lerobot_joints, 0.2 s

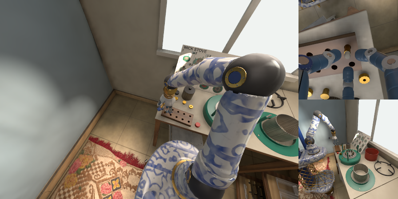R joints -3 27 31 119 -22 40 6, 394 189 875, 0 0 -100, 75 66 0, 25, tips 0 -21 146, 18 10 147, -18 10 147. Torso joints 499. Base. Camera -5 173 1519, 55 18 -81, 32 -95 0
{"j1.pos": -2.7, "j2.pos": 26.8, "j3.pos": 31.1, "j4.pos": 119.4, "j5.pos": -21.5, "j6.pos": 39.6, "j7.pos": 6.4, "grip.pos": 18, "thumb_x.pos": 0.0, "thumb_y.pos": -20.9, "thumb_z.pos": 146.4, "index_x.pos": 17.9, "index_y.pos": 10.2, "index_z.pos": 146.6, "middle_x.pos": -18.0, "middle_y.pos": 10.3, "middle_z.pos": 146.6, "t1.pos": 498.8, "forward.pos": 0.0, "left.pos": 0.0, "turn_left.pos": 0.0}

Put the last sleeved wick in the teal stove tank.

{"j1.pos": -3.5, "j2.pos": 28.4, "j3.pos": 29.9, "j4.pos": 119.9, "j5.pos": -23.0, "j6.pos": 37.6, "j7.pos": 7.5, "grip.pos": 12, "thumb_x.pos": 0.0, "thumb_y.pos": -15.9, "thumb_z.pos": 146.4, "index_x.pos": 13.9, "index_y.pos": 8.2, "index_z.pos": 146.6, "middle_x.pos": -14.0, "middle_y.pos": 8.3, "middle_z.pos": 146.6, "t1.pos": 498.8, "forward.pos": 0.0, "left.pos": 0.3, "turn_left.pos": 0.0}
